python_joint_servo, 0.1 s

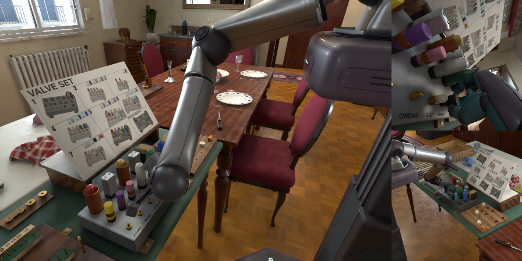R joints 3 115 50 78 36 -104 -61, 474 92 100, 2 -58 -81, 88 -38 29, 10, tips 15 29 124, 15 65 125, 7 44 63, -10 42 57, -22 41 52. Torso joints 967. Base. Camera 183 541 558, 34 -81 -49, -92 -40 2
arm.servo_j([0.057, 2.008, 0.867, 1.367, 0.622, -1.807, -1.062])
arm.gripper.move(0.010)
arm.move_thumb(0.015, 0.029, 0.124)
arm.move_index(0.015, 0.065, 0.125)
arm.move_middle(0.007, 0.044, 0.063)
arm.move_ring(-0.010, 0.042, 0.057)
arm.move_little(-0.022, 0.041, 0.052)
torso.move(0.967)
base.move(0.000, 0.000, 0.000)

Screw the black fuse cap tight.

arm.servo_j([0.051, 2.007, 0.859, 1.369, 0.613, -1.807, -1.061])
arm.gripper.move(0.000)
arm.move_thumb(0.017, 0.038, 0.122)
arm.move_index(0.016, 0.055, 0.122)
arm.move_ring(-0.011, 0.042, 0.057)
arm.move_little(-0.022, 0.042, 0.051)
